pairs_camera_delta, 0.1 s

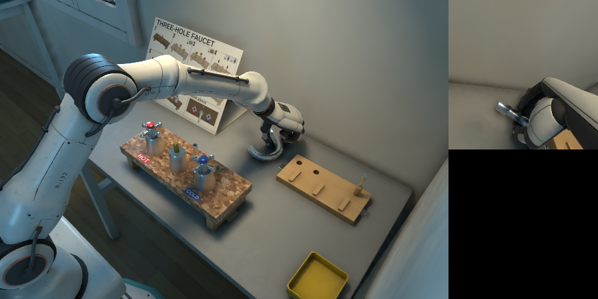R 182 -31 1110, -2 66 75, 96 -20 20, 39, tips 22 36 177, 34 97 178, 9 97 178, -14 57 94, -31 55 84. Base. Camera 777, -1 -71 -70

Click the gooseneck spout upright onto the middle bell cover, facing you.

position x=+0 y=+0 z=+0 rotation rx=+0.0 ry=-0.1 rz=+0.1 grip=-2 thumb thumb_x=+0 thumb_y=+2 thumb_z=+0 index index_x=-1 index_y=-3 index_z=+0 middle middle_x=+0 middle_y=-1 middle_z=+1 ring ring_x=+0 ring_y=+0 ring_z=+0 little little_x=+0 little_y=+0 little_z=+0 | base forward=+0 left=+0 turn_left=+0.0
